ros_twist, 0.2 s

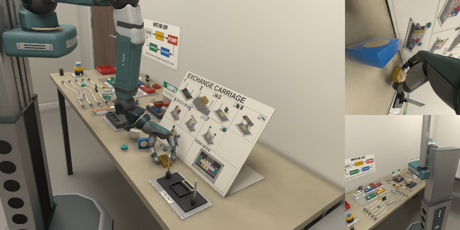R 492 -287 15, 15 -69 -71, 98 21 0, 27, tips 14 18 124, 15 75 125, 6 44 73. Base. Camera 372 -1049 541, 16 89 -42, 99 -14 7

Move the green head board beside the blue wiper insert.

twist: {linear: {x: 0.000, y: 0.000, z: 0.035}, angular: {x: 0.00, y: 0.00, z: 0.00}}
gripper: {position: 0.026}
thumb: {thumb_x: 0.000, thumb_y: 0.000, thumb_z: 0.000}
index: {index_x: 0.000, index_y: 0.000, index_z: 0.000}
middle: {middle_x: 0.000, middle_y: 0.000, middle_z: 0.000}
cmd_vel: {linear: {x: 0.000, y: 0.000}, angular: {z: 0.00}}
